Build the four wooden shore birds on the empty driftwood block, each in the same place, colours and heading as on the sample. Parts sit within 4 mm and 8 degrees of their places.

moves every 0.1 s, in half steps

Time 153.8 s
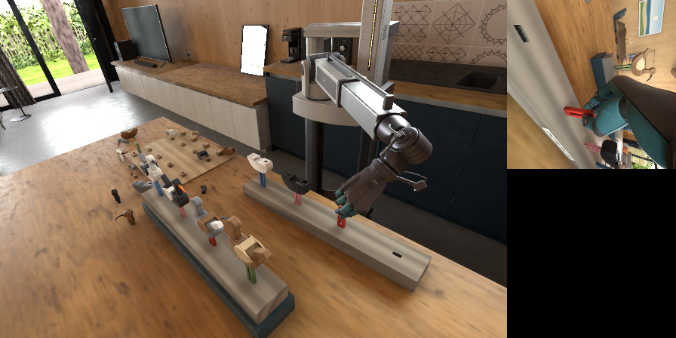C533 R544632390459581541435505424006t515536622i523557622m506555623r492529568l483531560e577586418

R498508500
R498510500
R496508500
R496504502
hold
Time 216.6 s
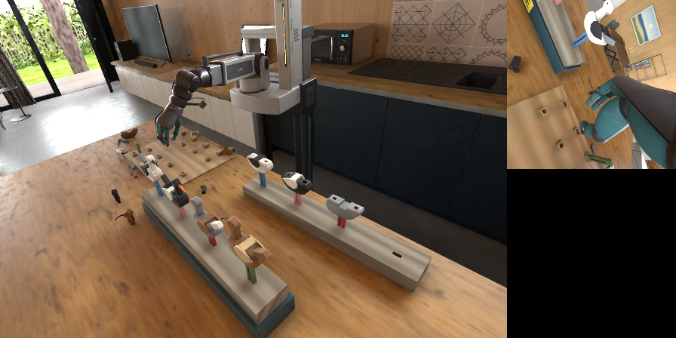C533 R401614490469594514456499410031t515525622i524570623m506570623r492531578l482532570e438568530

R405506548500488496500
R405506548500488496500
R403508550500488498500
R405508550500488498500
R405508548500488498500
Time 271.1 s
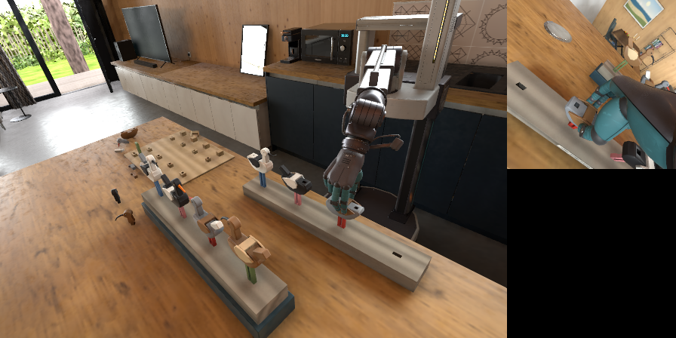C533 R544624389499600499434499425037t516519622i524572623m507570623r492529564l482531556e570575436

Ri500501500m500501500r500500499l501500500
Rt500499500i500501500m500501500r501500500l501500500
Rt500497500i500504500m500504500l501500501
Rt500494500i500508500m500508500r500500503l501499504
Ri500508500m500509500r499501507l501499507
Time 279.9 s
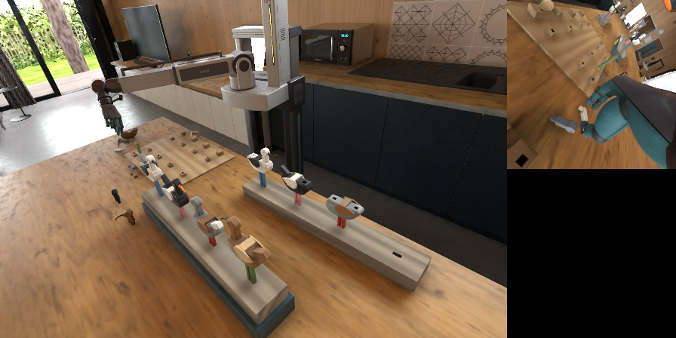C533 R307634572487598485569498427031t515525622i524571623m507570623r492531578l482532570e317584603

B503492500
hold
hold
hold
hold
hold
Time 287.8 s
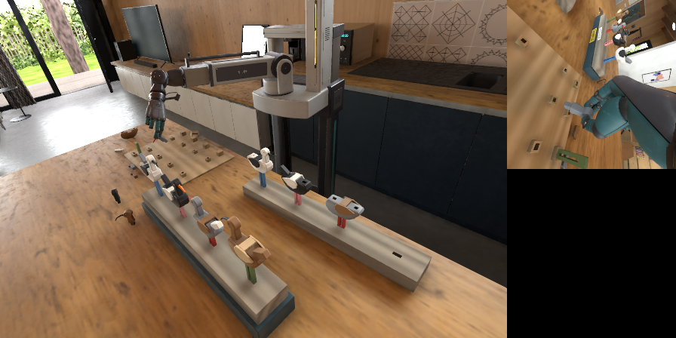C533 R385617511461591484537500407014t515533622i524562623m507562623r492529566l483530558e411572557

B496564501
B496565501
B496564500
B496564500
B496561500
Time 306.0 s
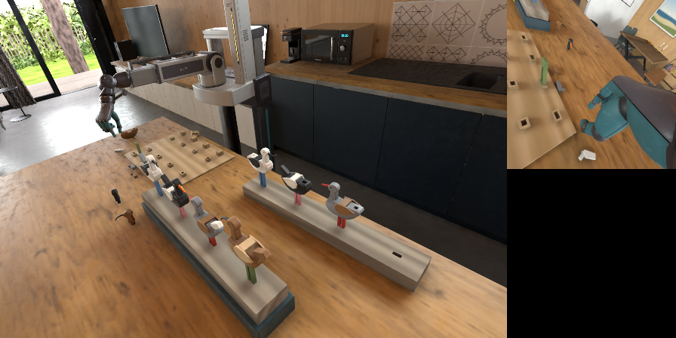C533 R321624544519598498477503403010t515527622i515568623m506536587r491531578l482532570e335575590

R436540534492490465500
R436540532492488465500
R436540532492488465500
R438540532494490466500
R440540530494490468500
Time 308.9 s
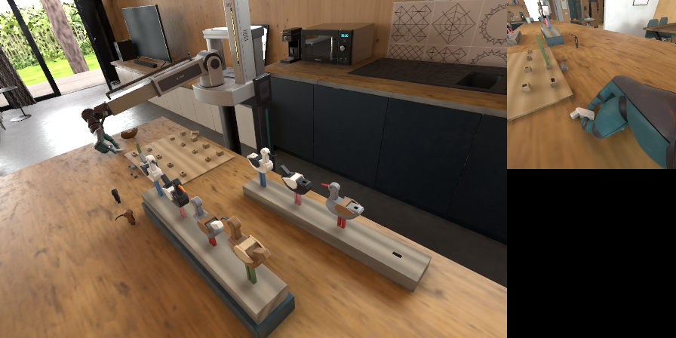C533 R304652557564576497494501400004t515533622i515566623m506536587r491531578l482532570e291611600

Rt500504500i501496500
Rt499504500i500496499
Rt500504500i500495499
Rt500503498i500496499m500500499
Rt501505497i501494499m501498496r500499496l501499497
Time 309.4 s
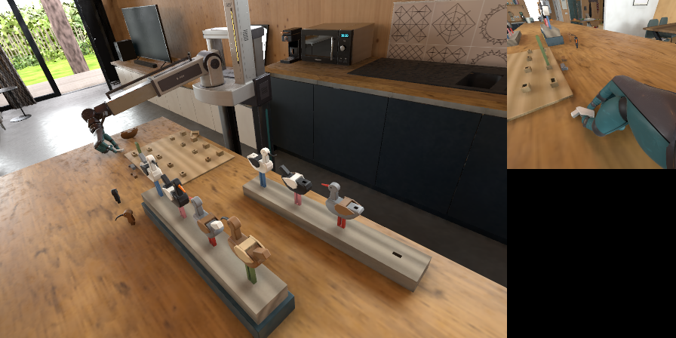C533 R304652557564576497494501400000t515535623i516563622m506536587r491531578l482532570e291611600

hold
Rt500504499i500496500m501498496r500499496l501499496
Rm500499496r500499496l501500497
Rr500499496l501500497
Rm500500497
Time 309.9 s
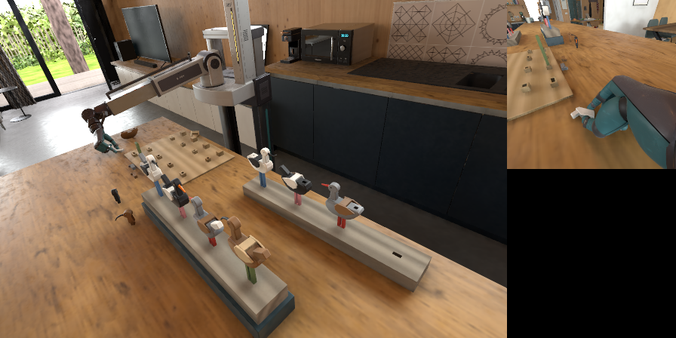C533 R304652557564576497494501400000t515535622i516562622m507534581r492530573l482531565e291611600

R498498500
R498488500
R498476502
R495464510496506502500
R493456520494514506500
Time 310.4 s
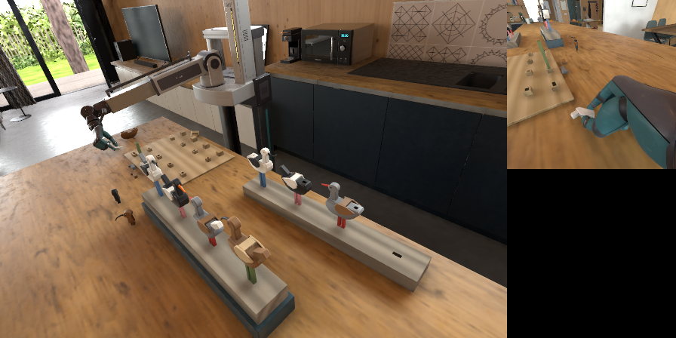C533 R303647558564577494492500400000t515535622i516562622m507534579r492529571l482531564e292607601

R488462533491522507500
R481470543489530509500
R481476545491532511500
R481478545491534513500
R481478547491534513500
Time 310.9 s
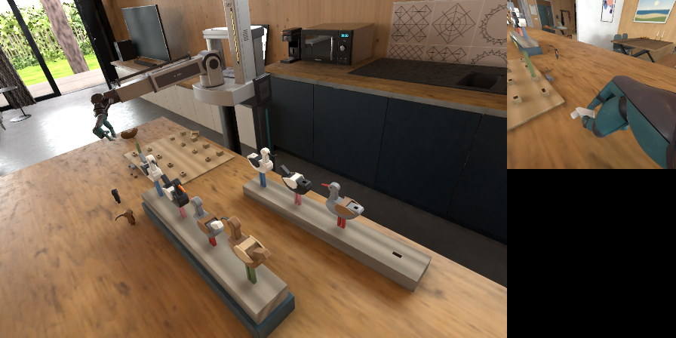C533 R298639568551581472466489407000t515535622i516562622m507534579r492529571l482531564e302600620

R483480547491534513500
R483480545493534516500
R483478543495534516500
R479478543495534516500
R475478540497532516500t500507498i501495499m500500498r500500498l501500500
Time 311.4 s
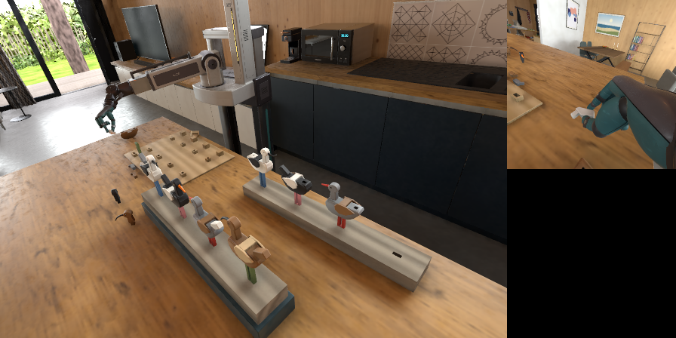C533 R292633580527584453440477423000t515535622i516562622m507534579r492529571l482531564e316596636

R465478538499534518500i501494499m500499498r500500497l501500499
R452478531499534518500m500499497
R442478526499534516500t501506498r500500497l501500499
R436480524501534516500
R436480522501534518500
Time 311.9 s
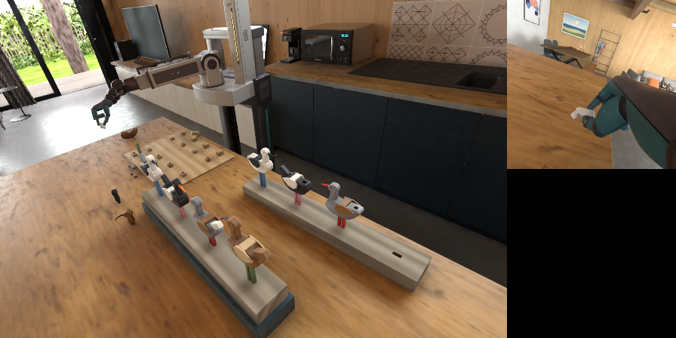C533 R278627589498586449424465446000t515536622i516562622m507533576r492529569l483531562e321592641

R438480522503534518500
R444480522505534516500
R448478523505534516500
R452478523507536516500
R458480523507536516500
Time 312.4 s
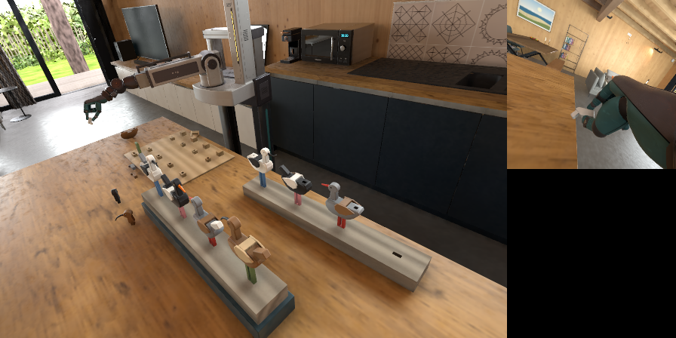C533 R262621597469585457416455470000t515535622i516562622m507533576r492529569l483531562e322590639

R464480524509534517500
R468480526509534515500
R474480528509534515500
R480478531511534515500
R486478531513536513500
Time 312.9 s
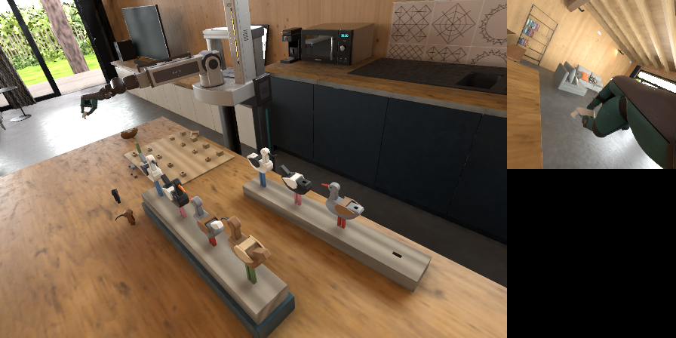C533 R254615606447582477417445493000t515535622i516561622m507533576r492529569l483531562e325588633

R488478535513536513500
R493478540513536511500
R497478542515536511500
R501478546515536511500
R507478549515536509500
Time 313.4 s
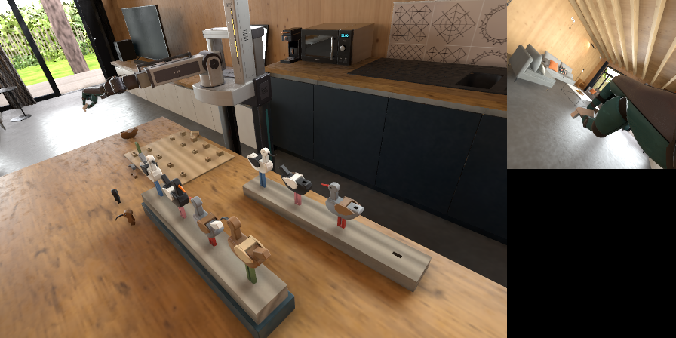C533 R253608619436577506424436512000t515535622i516561622m507533576r492529569l483531562e328587628

R511480553516536507500
R512480557518536507500
R516480559518536505500
R518480559518536503500
R516480559518536503500
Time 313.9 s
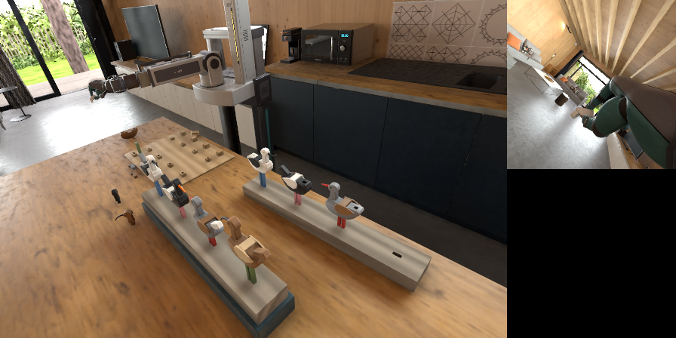C533 R258602636439570537434430525000t515535622i516561622m507533576r492529569l483531562e330586626

R512480557518536503500
R499480552518538501500
R485478545518538499500
R477478539518536497500
R473480538518536497500
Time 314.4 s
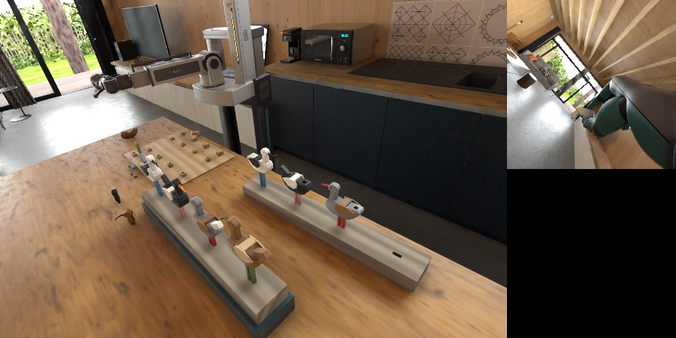C533 R257596651456562565444425534000t515535622i516561622m507533576r492529569l483531562e320585623

R471480538518536497500
R471478538518536497500
R471480538516536495500
R471480538516534493500
R471480538516534493500t501506498i500496499
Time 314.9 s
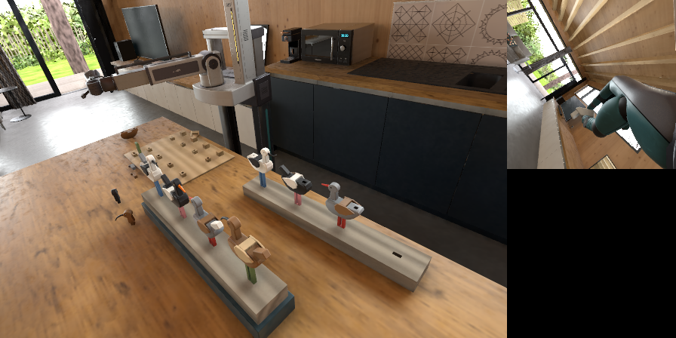C533 R251590663484551584452421539000t515535622i516561622m507533576r492529569l483531562e298585621

R473480540515534491500t501505498i500497499m500500501l501500501
R473480538513532491500t501506498i500496499r499500500
R476482536513530491500i500497499
R478486531511526493500i501496499m500501501l501500502
R482488523508520495500
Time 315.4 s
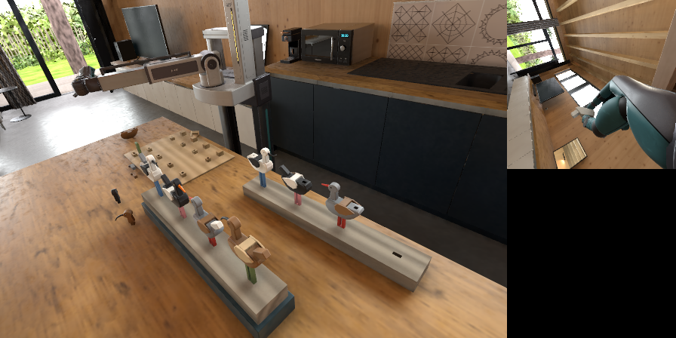C533 R245585673513541590458420543000t515536622i516563622m507533577r492529570l483531562e277584625

R491492511504512496500
R498498504502504498500
hold
hold
hold
B500502500
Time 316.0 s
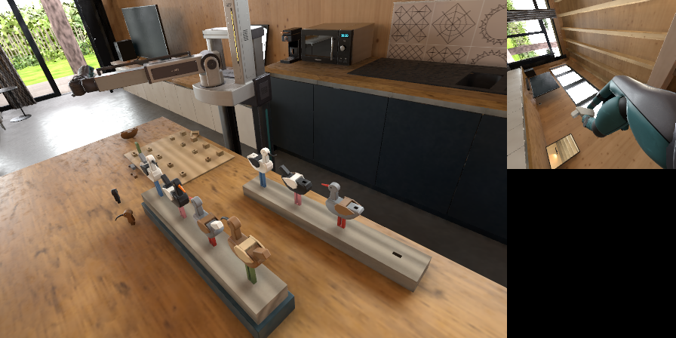C533 R245584675519539590459420543000t515536622i516563622m507534578r492529570l483531563e274584626

B501507500
B501513500
B501519500
B501525500
B502530500
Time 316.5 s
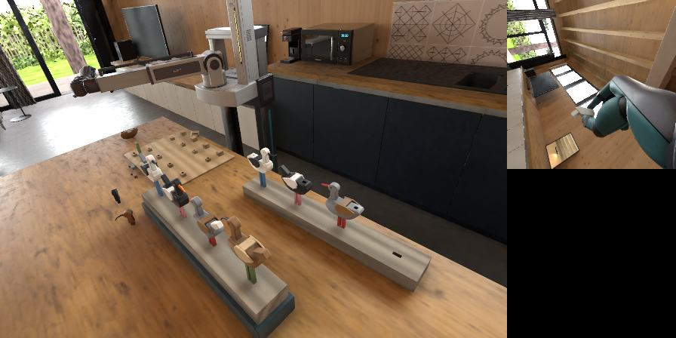C533 R250584670519539590459420543000t515536622i516563622m507534578r492529570l483531563e280584620

B502534500
B502539500
B503544500
B503548500
B503552499
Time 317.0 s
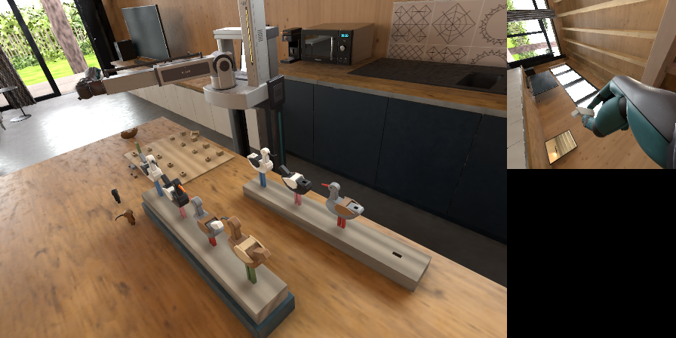C533 R267584654519539590459420543000t515536622i516563622m507534578r492529570l483531563e296584605

B504556499
B504559500
B504563500
B504565500
B504568500
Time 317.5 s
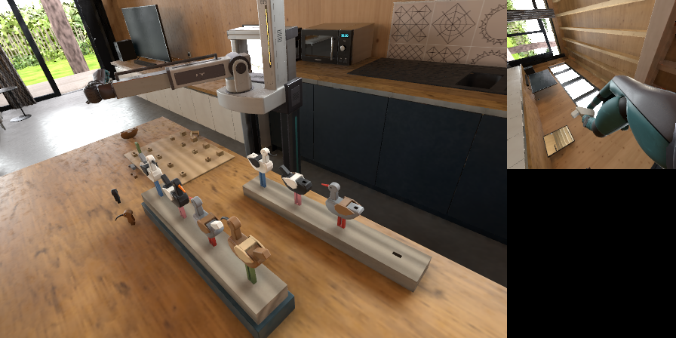C533 R291584631519539590459420543000t515536622i516563622m507534578r492529570l483531563e320584582

B505570500
B505571499
B504572499
B504573500
B505574500
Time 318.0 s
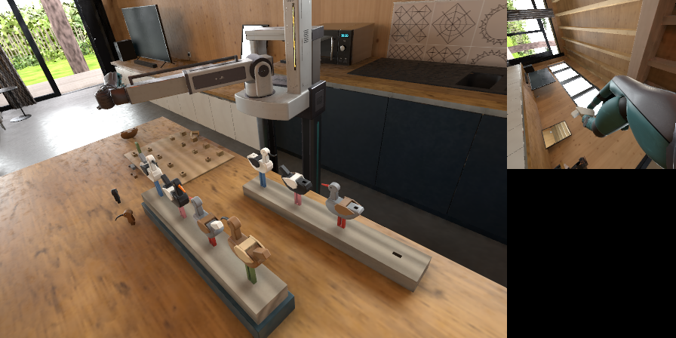C533 R319584604519539590459420543000t515536622i516563622m507534578r492529570l483531563e348584555

B505572500
B504572500
B504571500
B505570499
B505567499
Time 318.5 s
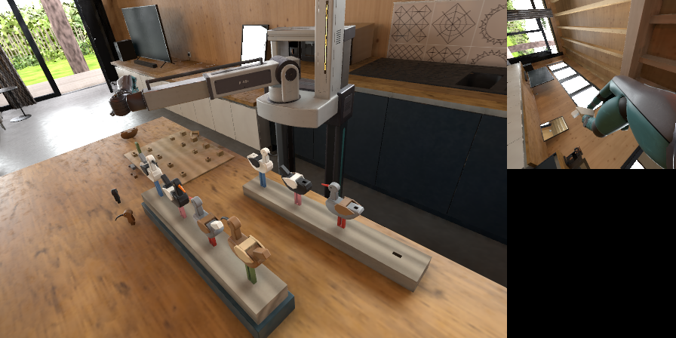C533 R348584576519539590459420543000t515536622i516563622m507534578r492529570l483531563e377584527

B504565500
B504563500
B504561500
B503557500
B503553500
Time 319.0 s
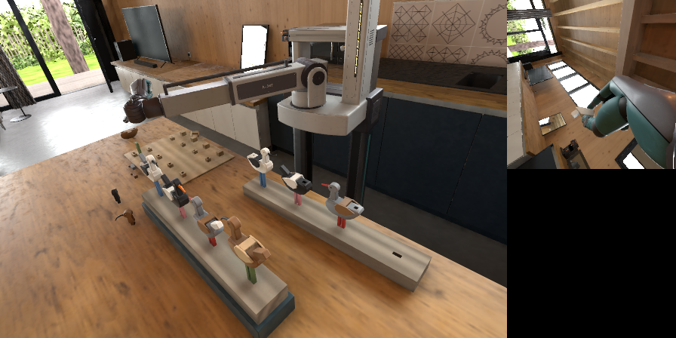C533 R372584552519539590459420543000t515536622i516563622m507534578r492529570l483531563e401584503

B503549500
B503544500
B503541499
B502535499
B502531500
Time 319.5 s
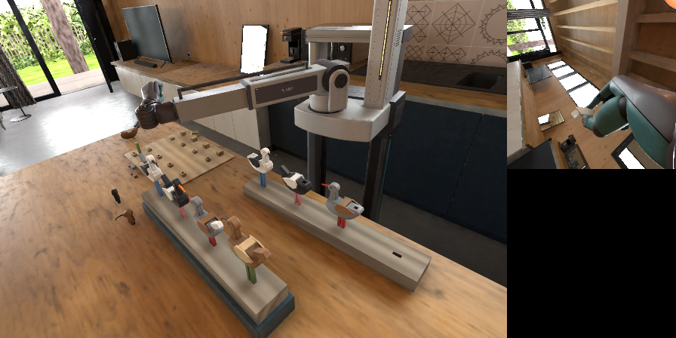C533 R390584536519539590459420543000t515536622i516563622m507534578r492529570l483531563e418584487

B502525500
B501520500
B500514500
B500509500
hold
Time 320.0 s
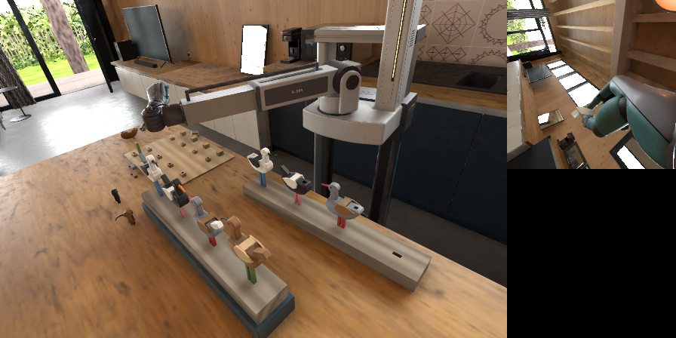C533 R397584529519539590459420543000t515536622i516563622m507534578r492529570l483531563e425584480

B501503500
B501507500
B501513500
B501518500
B501523500
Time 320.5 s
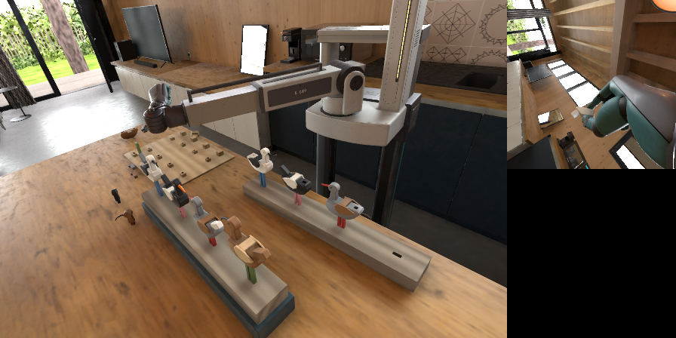C533 R400584525519539590459420543000t515536622i516563622m507534578r492529570l483531563e429584476

B502529500
B502534500
B502538500
B503543500
B503548500
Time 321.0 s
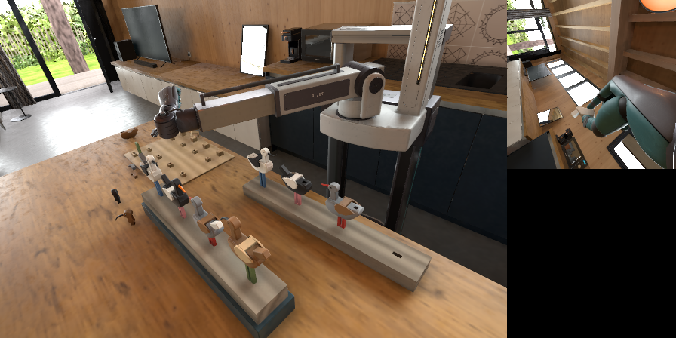C533 R414584512519539590459420543000t515536622i516563622m507534578r492529570l483531563e443584462

B503551500
B503555499
B504559499
B504562500
B504564500
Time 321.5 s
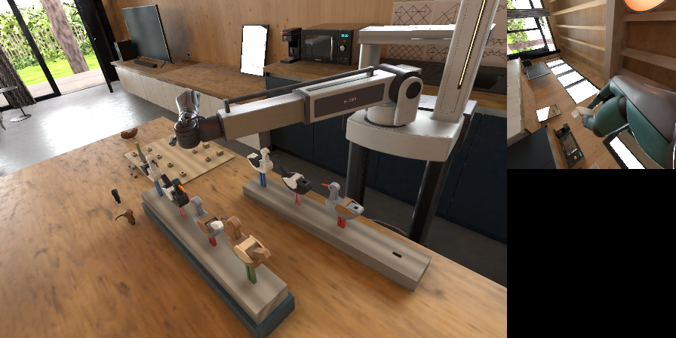C533 R437584490519539590459420543000t515536622i516563622m507534578r492529570l483531563e465584441

B504567500
B504570500
B504571500
B505572500
B505573499
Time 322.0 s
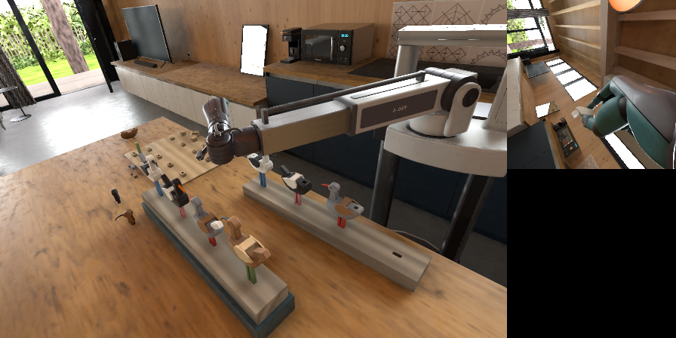C533 R464584463519539590459420543000t515536622i516563622m507534578r492529570l483531563e493584414

B504572499
B504572500
B505573500
B505573500
B504571500
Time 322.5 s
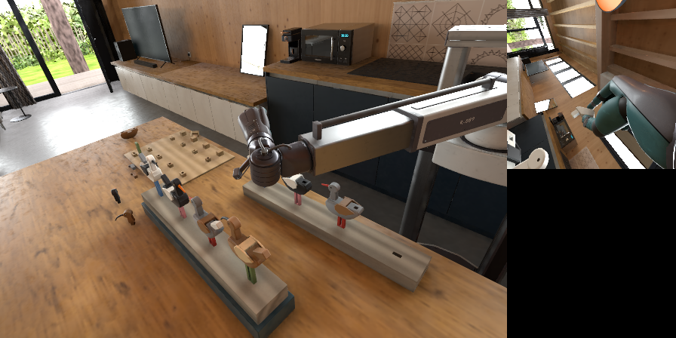C533 R493584435520539590459420543000t515536622i516563622m507534578r492529570l483531563e522584386

B504569500
B504568499
B504565499
B504562500
B504560500
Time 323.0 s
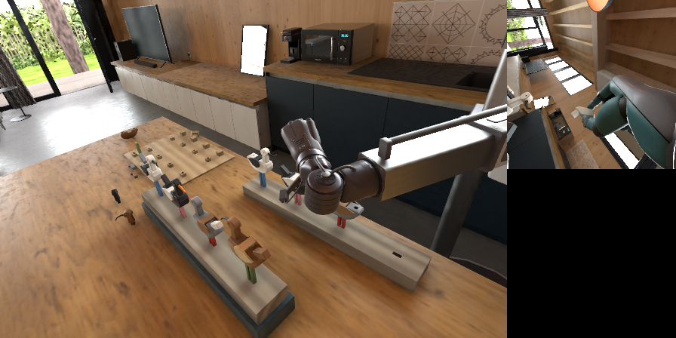C533 R517584412520539590459420543000t515536622i516563622m507534578r492529570l483531563e548584360

B503555500
B503552500
B503548500
B503544500
B503539500
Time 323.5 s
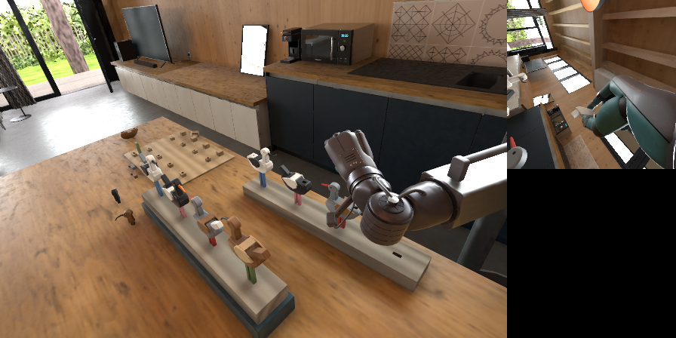C533 R540584390520539590459420543000t515536622i516563622m507534578r492529570l483531563e568584341

B502534500
B502530500
B501525500
B501520499
B501514499
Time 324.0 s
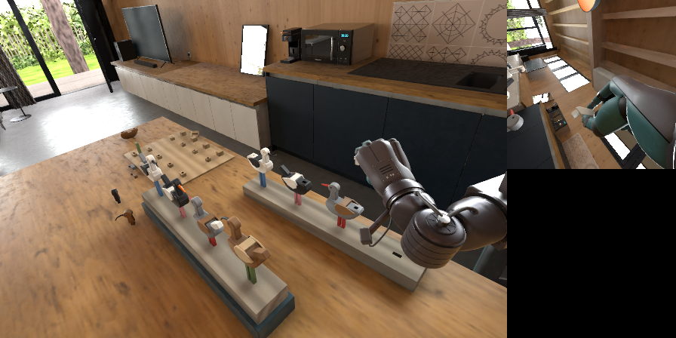C533 R551584379520539590459420543000t515536622i516563622m507534578r492529570l483531563e579584330

B501509500
hold
hold
hold
R500528500500500502500
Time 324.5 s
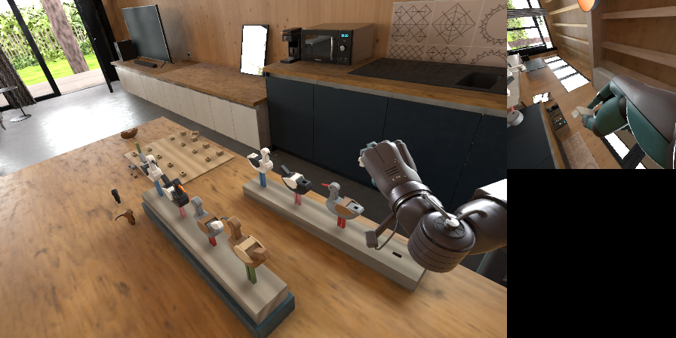C533 R552584378520539590459420544000t515536622i516563622m507534578r492529570l483531563e580584328

R502556502502498504500
R500580504502498504500
R500592504500498506500
R500588502500498506500
R502574502500498504500
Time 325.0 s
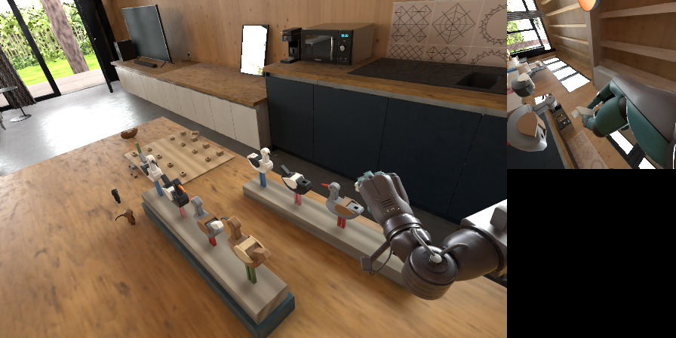C533 R552605379516539591462417542000t515536622i516563622m507534578r492529570l483531563e581603330

R500558502
R500542500
R500524498t501504499i500495499
Rr500500499
hold
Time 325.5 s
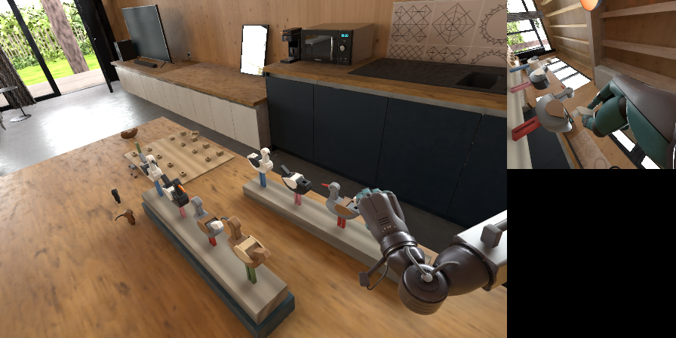C533 R552615379515539591463417542000t516536622i516563622m507534578r492529570l483531563e582612330

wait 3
R500498498
hold
hold
R500500498
hold
hold
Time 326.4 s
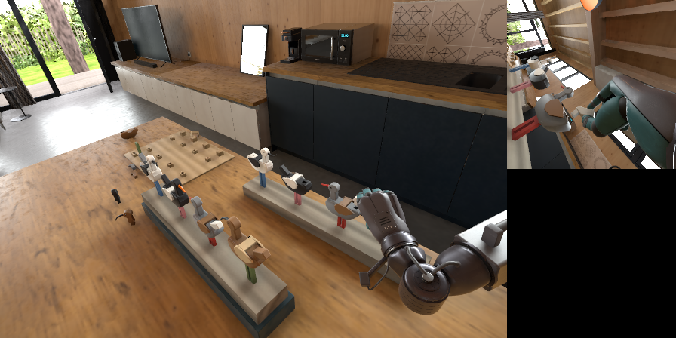C533 R552614379516539591463417542000t516536622i516562622m507534578r492529570l483531563e582611330

R500504498
R500508498500500498500
R500508498
R500508498
R500508498
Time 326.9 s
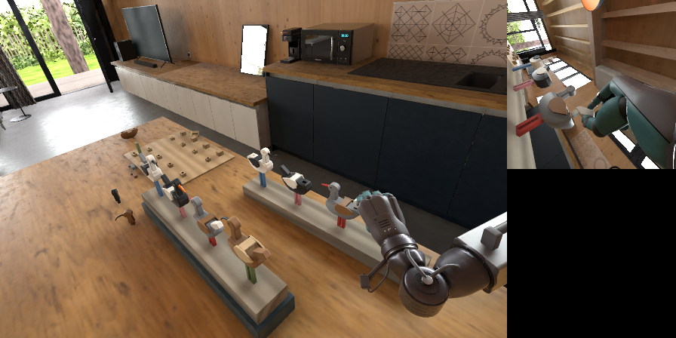C533 R553616379516539591462418542000t516536622i516562622m507534578r492529570l483531563e582613330

R498508498
R498508500
R498508500
hold
hold
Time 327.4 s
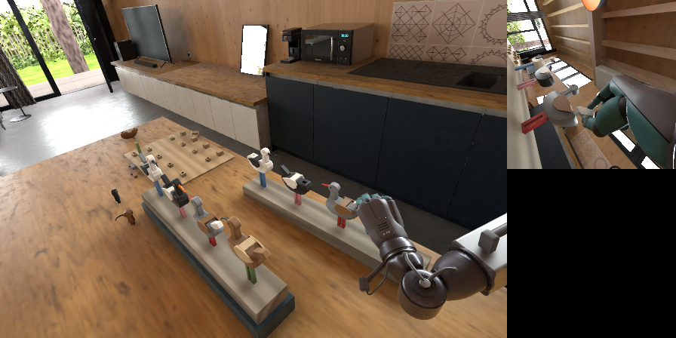C533 R552618379516539591462418542000t516536622i516562622m507534578r492529570l483531563e582615330

Rt500505498m500500501
hold
hold
R500504498
R500506498
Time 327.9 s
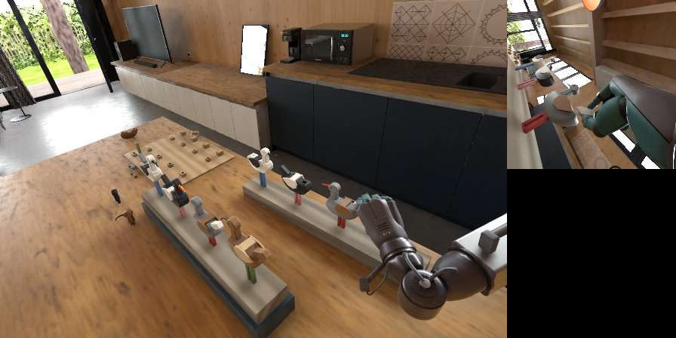C533 R552618379516539591462418542000t516536622i516563622m507534578r492529570l483531563e582615330

R500508500
R500508500
R500508498
R498506498
R498504498
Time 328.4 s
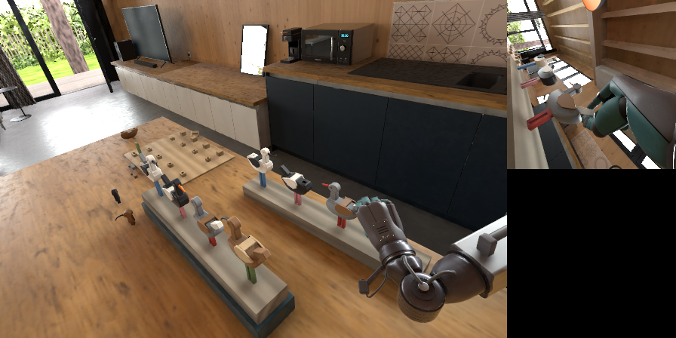C533 R552621379516539591462418542000t516536622i516563622m507534578r492529570l483531563e581617330

Rt499504499i501495499
hold
R500500500
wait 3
Rt500502499i500498499r500500499l500500501
Rt501500500i500499500r500500501l500500501
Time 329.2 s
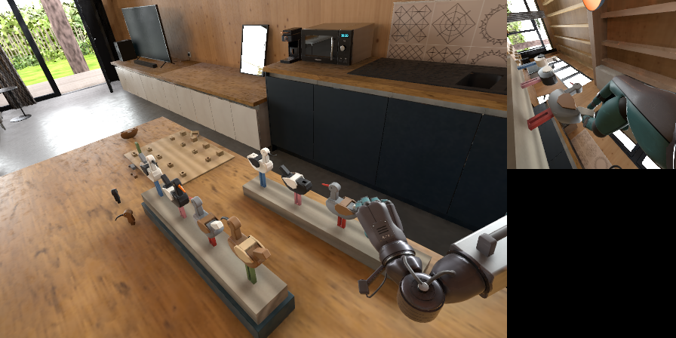C533 R552621379516539591462418542000t515536622i516563622m507534578r492529570l482530563e582617330

Rt500499500i500501500r499500500l501500500
Rt500499500r500500499l501500500
Rt500499500i500501500r500500499
Rt500498500i500501500
Rt500498500i500502500
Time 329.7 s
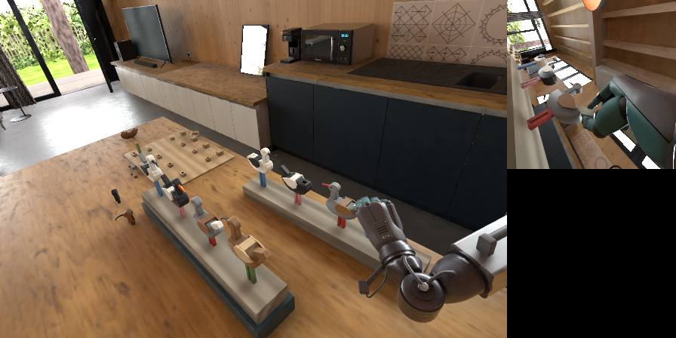C533 R552621379516539591462418542000t515534622i516564623m507534579r492529570l482530563e581617330

hold
Rt500495500i500503500m500501504r500501503l500501502
Rt500495500i500503500m500502506l500501505
Rm499502506r499501506l500501505
Rt500498500i499501500m499501504r499501503l500501505
